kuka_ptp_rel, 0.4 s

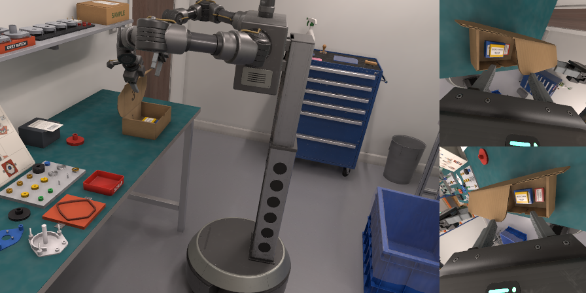R joints 94 40 -100 106 -43 15 -16, 531 -103 254, 3 65 -76, -3 -76 -65, 71. L joints 100 38 -110 101 -37 23 -21, 541 115 255, -3 -65 -76, -4 -76 65, 70. Torso joints 850. Base. Camera 21 1706 791, 8 -90 -44, -98 -14 11

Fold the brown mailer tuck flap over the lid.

R: PTP_REL {A1 -5.03, A2 0.32, A3 -1.56, A4 0.90, A5 2.83, A6 -4.30, A7 -2.87}
R: GRIP(70.8)
L: PTP_REL {A1 -4.03, A2 0.19, A3 -2.82, A4 1.19, A5 3.75, A6 -4.08, A7 -2.13}
L: GRIP(69.7)
SET_torso({t1 1.6})
